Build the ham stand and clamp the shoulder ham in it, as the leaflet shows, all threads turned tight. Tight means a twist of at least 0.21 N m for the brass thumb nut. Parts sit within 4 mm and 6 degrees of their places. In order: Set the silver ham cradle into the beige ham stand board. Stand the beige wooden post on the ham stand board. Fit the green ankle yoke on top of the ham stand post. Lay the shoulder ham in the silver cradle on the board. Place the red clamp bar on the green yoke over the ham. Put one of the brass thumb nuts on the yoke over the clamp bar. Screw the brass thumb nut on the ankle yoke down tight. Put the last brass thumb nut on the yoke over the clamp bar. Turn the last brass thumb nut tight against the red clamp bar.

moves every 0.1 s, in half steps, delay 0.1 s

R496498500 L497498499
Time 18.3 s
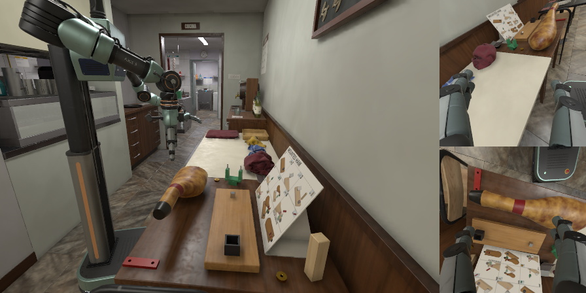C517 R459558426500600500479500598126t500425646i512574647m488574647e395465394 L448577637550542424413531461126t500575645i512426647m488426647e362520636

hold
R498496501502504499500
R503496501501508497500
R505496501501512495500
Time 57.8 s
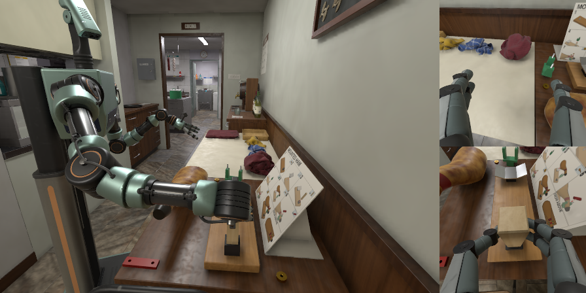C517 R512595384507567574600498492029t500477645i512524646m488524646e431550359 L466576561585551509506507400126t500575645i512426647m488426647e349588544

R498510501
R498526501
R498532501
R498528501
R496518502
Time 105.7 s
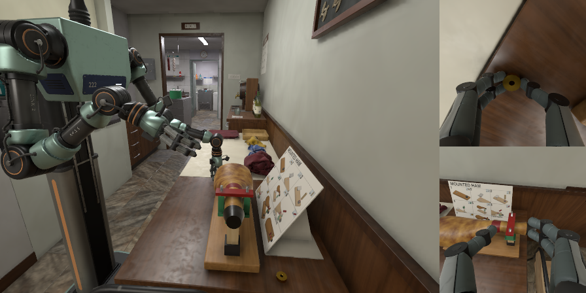C517 R484541383586551501506493400052t500464645i512534647m488534647e367554387 L498633522500600500546500411020t500518645i512480646m488482646e423548528

L506434495500496497500i500512496
L513414485498492496500i500513496m500512496
L525406476496490492500
L534410470495486489500
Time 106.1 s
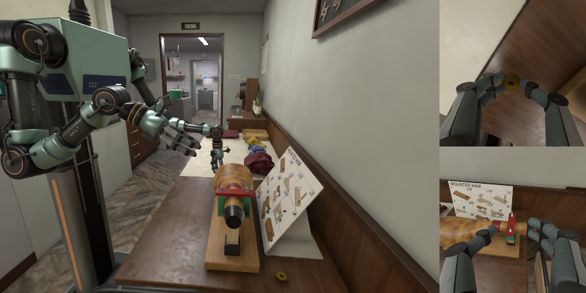C517 R484541383586551501505493400052t500464645i512534647m488534647e366554387 L501616519504600498550496414019t500518645i512480646m488483646e420548530

L538416466495484489500
L539418464494484491500
L543416462493482490500
L544418460492482487500
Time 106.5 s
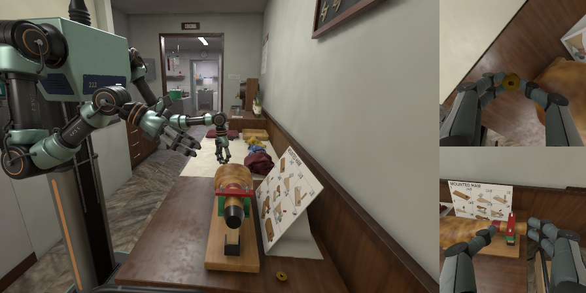C517 R484541383586551501505493400052t500464645i512534647m488534647e366554387 L511598511513599495560488421019t500518645i512481646m488483646e425547527

L544420460492482487500
L544420460493484490500
L545420459493484490500
L545422459493484490500
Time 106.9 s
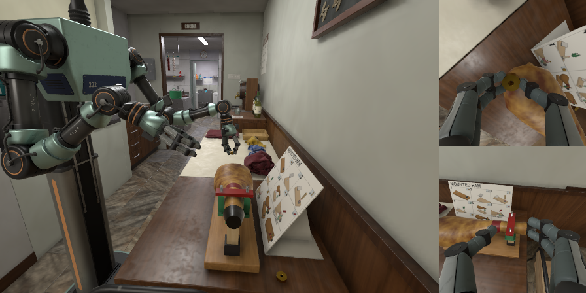C517 R484541383586551501505493400052t500464645i512534647m488534647e366554387 L521581502522597492569479430019t500518645i512481646m488483646e432543521

L541426461491486491500
L536434467495490494500
L526450474496494495500
L517462483
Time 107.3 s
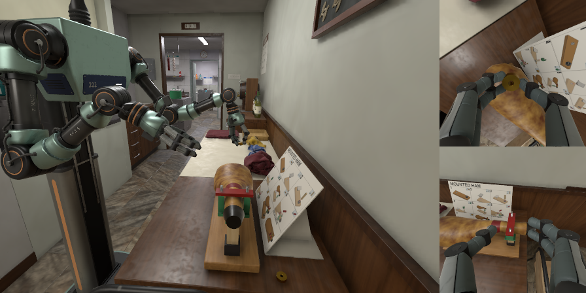C517 R484541383586551501505493400052t500464645i512534647m488534647e366554387 L530567495528595490573472437019t500518645i512481646m488483646e439538515

L508480493
L501490498
hold
L497498500
hold
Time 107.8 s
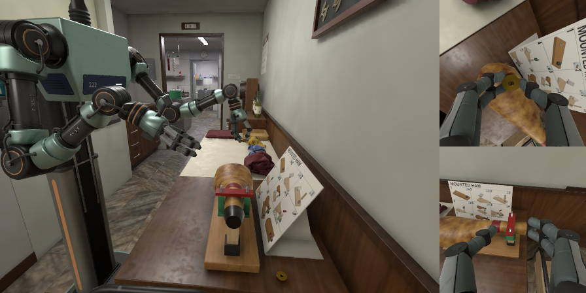C517 R484541383586551501506493400052t500464645i512534647m488534647e366554387 L531565494528595489573472438019t500518645i512481646m488483646e441537514

B500499495
B502495483
B504489468
B505484453
B505481441
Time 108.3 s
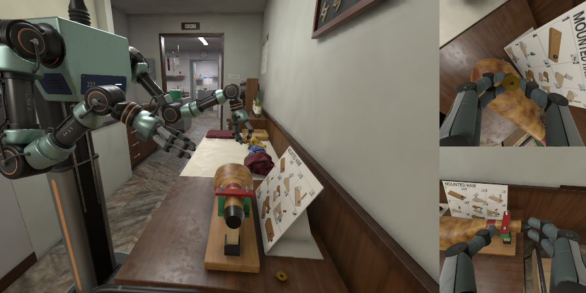C517 R478541373586551495499493400052t500464645i512534647m488534647e360554383 L533565480527595487568471433019t500518645i512481646m488483646e445536502

B506479434
B506477431
B506478434
B505480438
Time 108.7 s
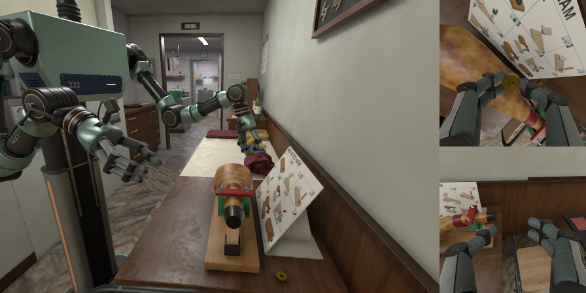C517 R458541340583551479479494402052t500464645i512534647m488534647e343554375 L533565434524595482553472420019t500518645i512481646m488483646e451537474

B505483447
B504488460
B503492474
B501497490
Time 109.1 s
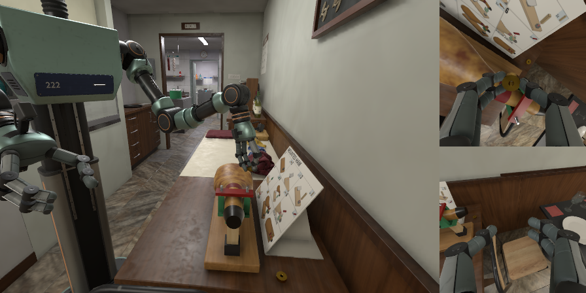C517 R438541320579551467465494407052t500464645i512534647m488534647e332554371 L526565401522595479541472413019t500518645i512481646m488483646e452537456

hold
hold
hold
hold
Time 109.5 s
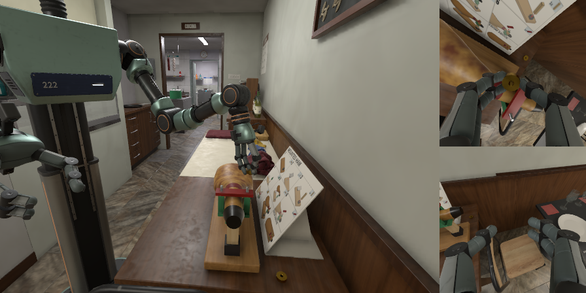C517 R438541320579551466464493407052t500464645i512534647m488534647e332554372 L526565401521595479541472413019t500518645i512481646m488483646e452537456

hold
hold
hold
hold
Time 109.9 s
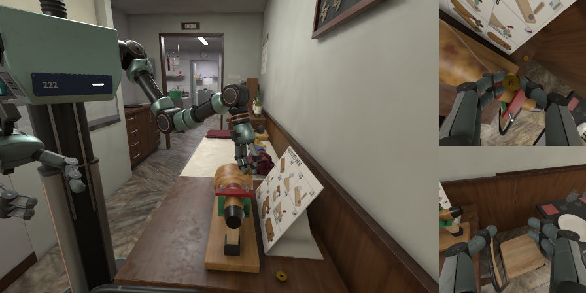C517 R438541319579551466464493407052t500464645i512534647m488534647e332554371 L526565400521595479540472413019t500518645i512481646m488483646e452537456

L492482472510494510500
L486470440520488523500
L484468429521486525500
L484476437522488523500
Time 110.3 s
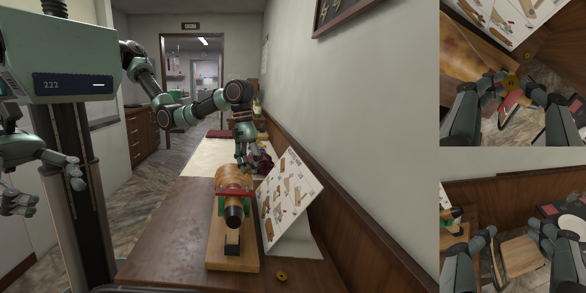C517 R438541320579551466464493407052t500464645i512534647m488534647e332554372 L524561392512599489548484414019t500518645i512481646m488483646e457524442

L488490459519490518500
L492508480514492513500
L494522499509494508500
L497520504
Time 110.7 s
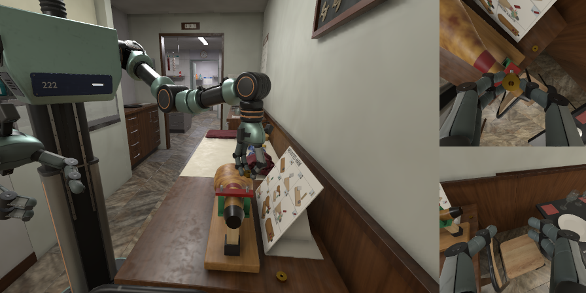C517 R438541319579551466464493407052t500464645i512534647m488534647e332554371 L522562384499600502555502417019t500518645i512481646m488483646e462511434

L498510502
L498502502
hold
hold
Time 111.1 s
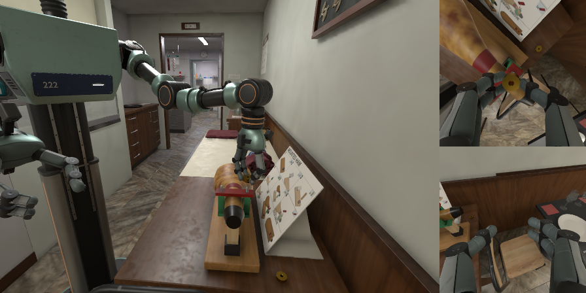C517 R438541319579551466464493407052t500464645i512534647m488534647e332554371 L522564384499600503556503417019t500518645i512481646m488483646e462511434

hold
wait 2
L497496504
L497496505
hold
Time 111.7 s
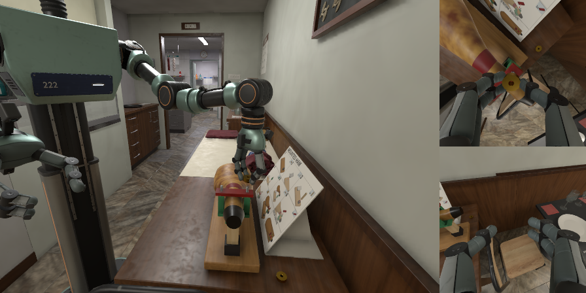C517 R438541319579551466464493407052t500464645i512534647m488534647e332554371 L522564384499600503555503417019t500518645i512481646m488483646e462511434

hold
L498498502
hold
L498506500
L498514498500502500500
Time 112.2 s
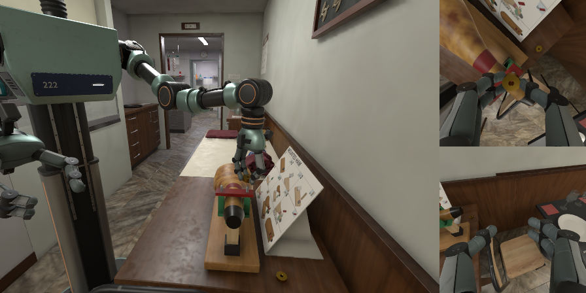C517 R438541319579551466464493407052t500464645i512534647m488534647e332554371 L522565384499600503556503417019t500518645i512481646m488483646e462511434

L498516498
L498512502
L497510504
L497510504
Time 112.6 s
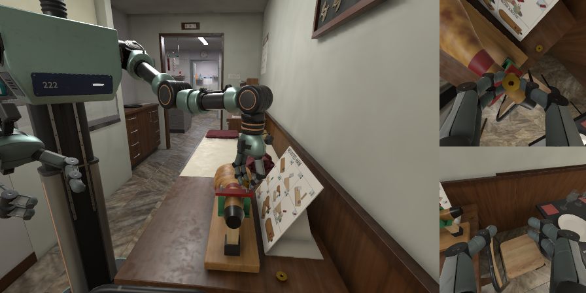C517 R438541319579551466464493407052t500464645i512534647m488534647e332554371 L522568384499600503555503416019t500518645i512481646m488483646e462510434

hold
hold
hold
L498504502t500487495m500510497
L498512502t500488496i500511496m500509497
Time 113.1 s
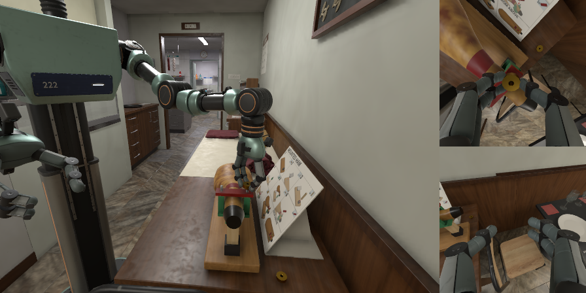C517 R438541319579551466464493407052t500464645i512534647m488534647e332554371 L522569384499600503555503416019t500518645i512481646m488483646e462510434

L496510501496500499500t500490497i500510497m500508498
L496502501495506497500t500491497i500509497m500507498
L494504501495546497500t500492497i500509497
L494504501498588500500t500493498i500508498m500505499
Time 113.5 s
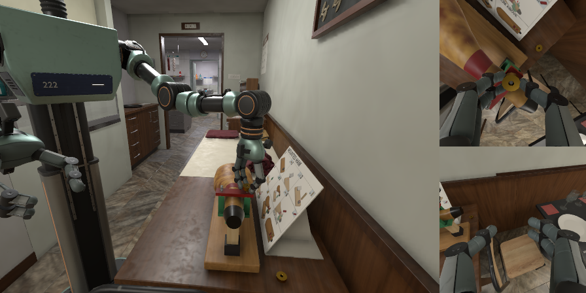C517 R437541320579551466464493407052t500464645i512534647m488534647e332554371 L522571384500600500549500413019t500518645i512480646m488482646e461513435

L494504501500606500500t500494498i500507498
L496504499500610500500
L496502501500612500500m500505499
L496502501500610500500t500495499i500507498m500504499
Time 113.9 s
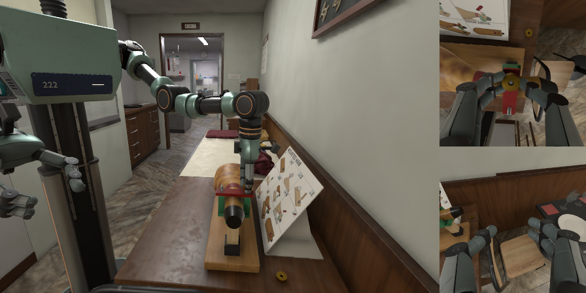C517 R437541320579551466464493407052t500464645i512534647m488534647e332554371 L522571384500600500474500403020t500518645i512480646m488482647e461514435

L496504501500612500500
L496502501500612500500
L496502501500612500500t500496499i500506499
L496502501500610502500i500505499m500503499
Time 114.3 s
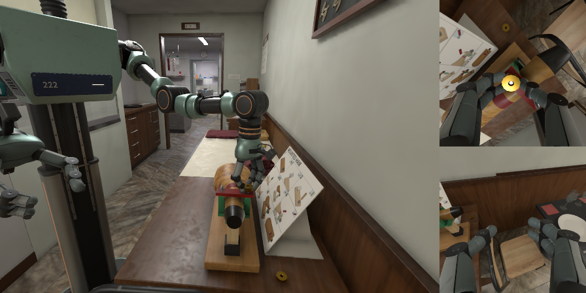C517 R437541320579551466464493407052t500464645i512534647m488534647e332554371 L522571384501600500411501454020t500518645i512480646m488482647e460514435

L496502501500610502500t500497499
L496502501500614500500i500504499m500502499
L496502501500610500500t500498499
L496502501500612500500t500497499
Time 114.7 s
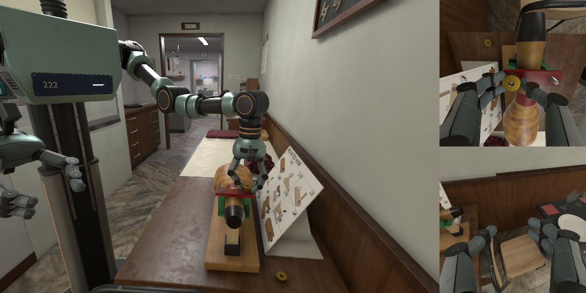C517 R438541320579551466464493407052t500464645i512534647m488534647e332554371 L522571385500600500406500533021t500519646i512480646m488482646e460515436

L496502501500612500500t500496499i500505499m500503500
L496502501500610500500t500493498i500506498m500504499
L496502501500612500500t500492497i500507498m500505499
L496502501500610502500i500506498
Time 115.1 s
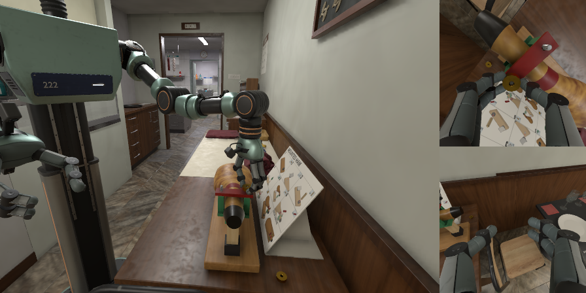C517 R438541320579551466464493407052t500464645i512534647m488534647e332554371 L522571385501600500460500592020t500519645i512481646m488482646e460515436

L496502501500612502500t500493498i500505498m500504499
L496502501500610500500t500494498
L496502501500612500500
L496502501500610500500t500493498i500506499
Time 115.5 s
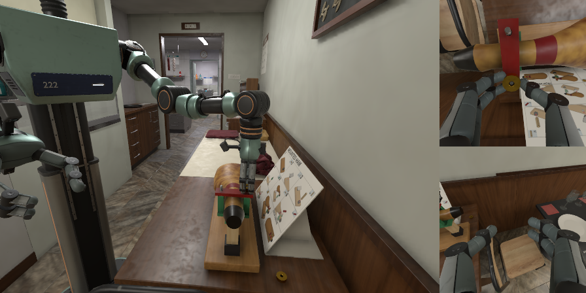C517 R438541319579551466464493407052t500464645i512534647m488534647e332554371 L522571384500600499541500591020t500519645i512481646m488482646e461514436

L496502501500610500500t500491497i500506498m500505498
L496502501500610500500i500507498
L496502501502612500500m500505499
L496502501502612500500t500493498i500505499m500503499
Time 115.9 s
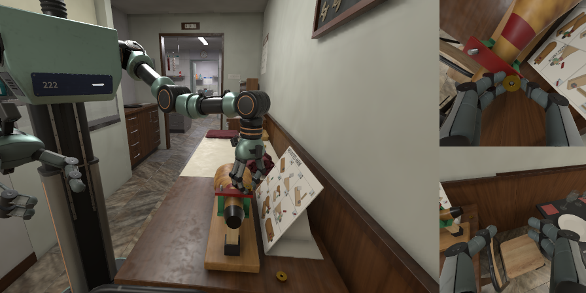C517 R437541319579551466464493407052t500464645i512534647m488534647e332554371 L522571384500600499595500532020t500519645i512481646m488483646e461513435

L496502501500610500500t500498500i500502500m500501500
L495502503500600500500t500501500i500499500m500499500
L495502503500564500500t500502500i500498500m500498500
L497502504500524500500t500503500i500496500m500496500
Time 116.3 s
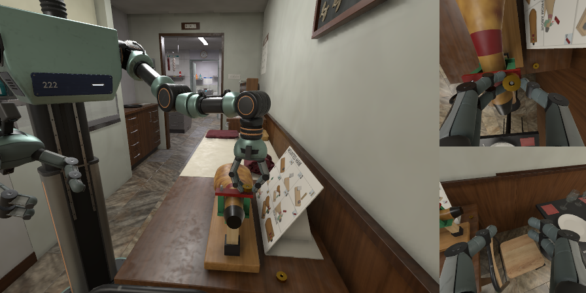C517 R437541319579551466464493407052t500464645i512534647m488534647e332554371 L522571384500600500591500458022t500520646i512480646m488482646e461513435

Lt500504500i500496500m500496500
Lm500496500
Li500499500m500497500
L497496504500482500500
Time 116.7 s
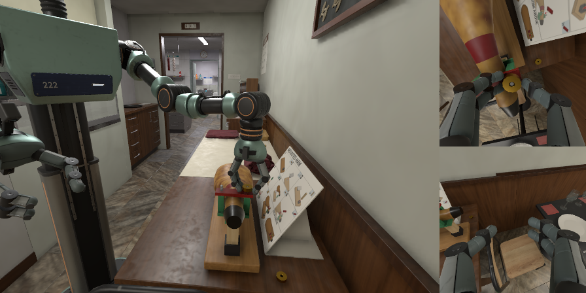C517 R438541319579551466464493407052t500464645i512534647m488534647e332554371 L522572384500600500589500454030t500524646i512476646m488478646e461513435

L497496504500440500500m500498500
L497498504500404500500i500499500
L497498504500390500500
L499498506500390500500
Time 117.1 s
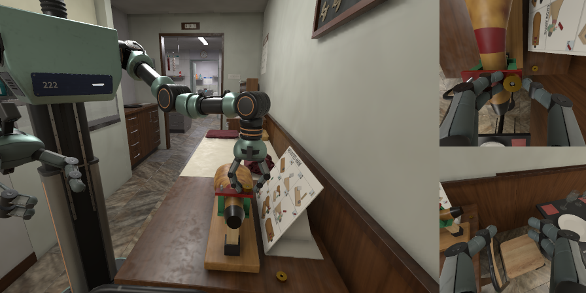C517 R438541319579551466464493407052t500464645i512534647m488534647e332554371 L522572384500600500600500503032t500525646i512476646m488476646e461513435

L497498505500390500500
L497498504500390500500
L497496504500390500500
L497496504500390500500
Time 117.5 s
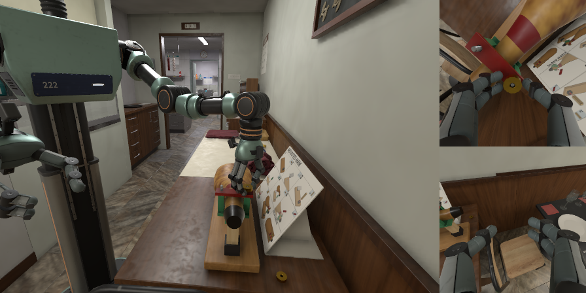C517 R438541319579551466464493407052t500464645i512534647m488534647e332554371 L522572384500600500565500576032t500525646i512475646m488476646e461514436

L495498503500390500500
L495498503500390500500
L495498503500388500500
L496498501500390500500
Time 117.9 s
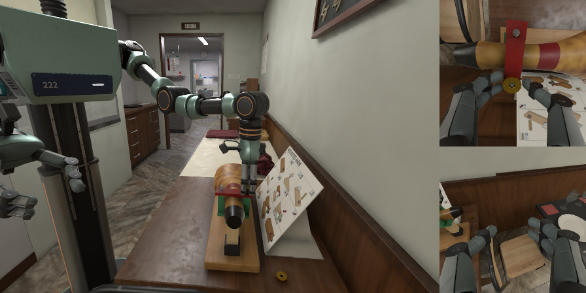C517 R438541319579551466464493407052t500464645i512534647m488534647e332554371 L522571384500600500488500599032t500525646i512475646m488476646e460515436

L496498501500388500500
L496498501500388500500
L498498502500390500500
L498498502500390500500
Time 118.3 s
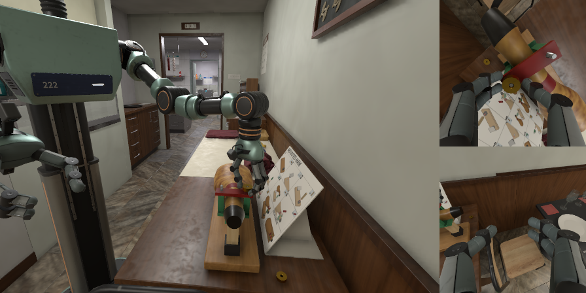C517 R438541319579551466464493407052t500464645i512534647m488534647e332554371 L521572384500600500418500557032t500525646i512475646m488476646e460515436

L498496502500390500500
L498496500500392500500
L498498500500390500500
L498498502500388500500
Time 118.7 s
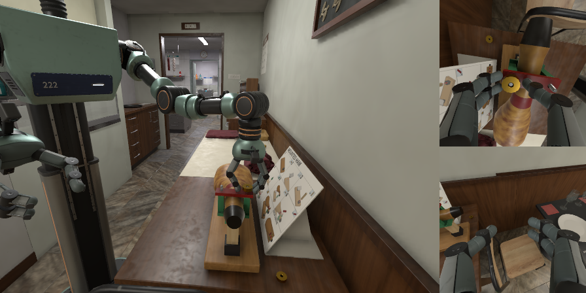C517 R438541319579551466464493407052t500464645i512534647m488534647e332554371 L522571384500600500403500478032t500525646i512475646m488476646e460514435

L498498502500390500500
L500498502500390500500
L500496502500390500500
L500496502500388500500t500494499i500504500m500504500
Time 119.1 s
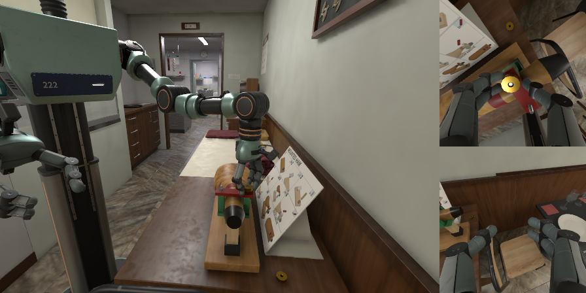C517 R438541319579551466464493407052t500464645i512534647m488534647e332554371 L522572384499600500451500413032t500525646i512475646m488476646e461513435

L500498502500390500500
L500498502500390500500t500495500i500504500m500504500
L499498504500388500500i500504500m500504500
L499498504500422500500t500497499i500502499m500502499
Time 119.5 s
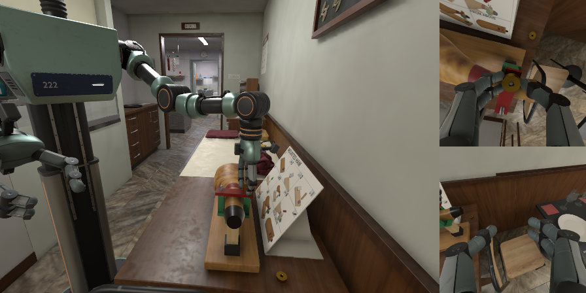C517 R438541319579551466464493407052t500464645i512534647m488534647e332554371 L522571383500600500532500405024t500520645i512479646m488479646e461513435

L497498504500508500500t500492497i500505498m500505498
L496498501500580498500t500490496i500506498m500506498
L494498501500608498500t500493497i500504499m500504499
L493496503500612500500t500492498i500506499m500505499
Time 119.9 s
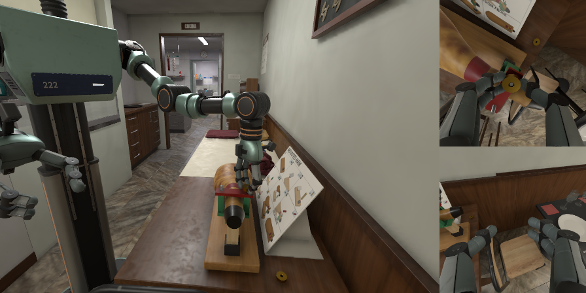C517 R438541319579551466464493407052t500464645i512534647m488534647e332554371 L522572383500600500515500401020t500518645i512480646m488481646e461514435

L495496503500610500500t500493498
L495496503500612500500
L495496503500610500500
L497498504500610500500
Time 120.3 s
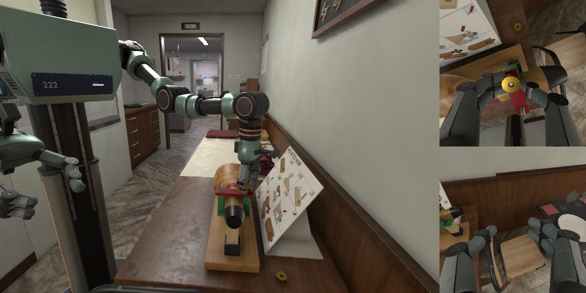C517 R438541319579551466464493407052t500464645i512534647m488534647e332554371 L522572384500600500437500422020t500518645i512480646m488481646e460514435

L497498504498612500500
L497496504498610500500
L497496504500610500500
L497498504500610500500
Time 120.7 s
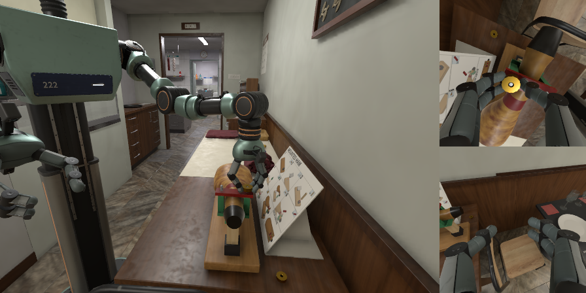C517 R438541320579551466464493407052t500464645i512534647m488534647e332554371 L521572384500600500400500494020t500518645i512480646m488481646e460515436

L498496502500612500500
L498496502500610500500t500492497i500506498m500506498
L498496502500612500500t500491496i500507498m500507498
L498496502500610500500t500489496i500508498m500508498
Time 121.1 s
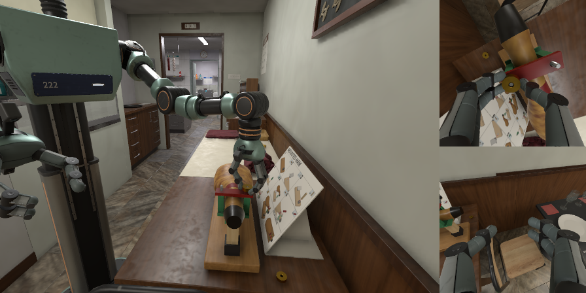C517 R438541320579551466464493407052t500464645i512534647m488534647e332554371 L522572384500600500430500571020t500518645i512481646m488481646e460515436

L498496502500610500500
L498496502500612500500
L498496502500610500500
L498496502500610500500
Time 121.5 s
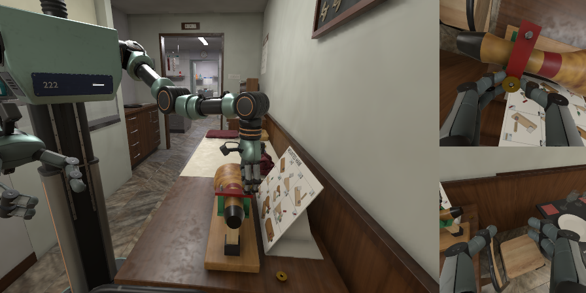C517 R438541319579551466464493407052t500464645i512534647m488534647e332554371 L522572385500600500505500600020t500518645i512481646m488482646e460514436

L498496500500610500500t500490496i500506498m500506498
L498496500500610500500t500491496
L498496502498612500500t500491497m500505499
L498496502498610500500
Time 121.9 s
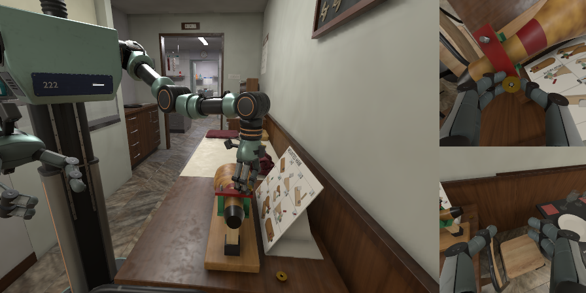C517 R438541320579551466464493407052t500464645i512534647m488534647e332554371 L522572384500600500577500563020t500519645i512481646m488482646e461514436

L498496500500610500500t500493498i500504499m500503499
L496496499500608498500t500496498i500502499m500502499
L496496501500612498500t500499500i500501500m500501500
L496496501500594500500t500501500i500499500m500499500
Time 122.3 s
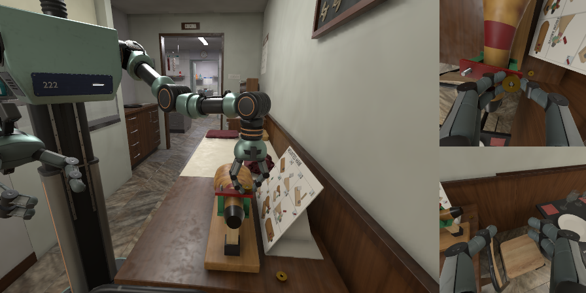C517 R438541319579551466464493407052t500464645i512534647m488534647e332554371 L522572384500600500599500486021t500519645i512481646m488481646e461514435

L498496502500552500500t500502500i500498500m500497500
Lt500503500i500496500m500496500
L497498504500502500500t500503500m500496500
hold
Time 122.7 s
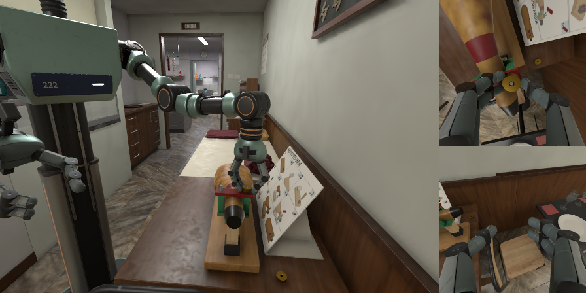C517 R437541319579551466464493407052t500464645i512534647m488534647e332554371 L522571384500600500589500454026t500522645i512478647m488478646e461513435

Lt500502500
L497498504500482500500t500502500i500499500m500499500
L497498504500440500500
L497498505500404500500
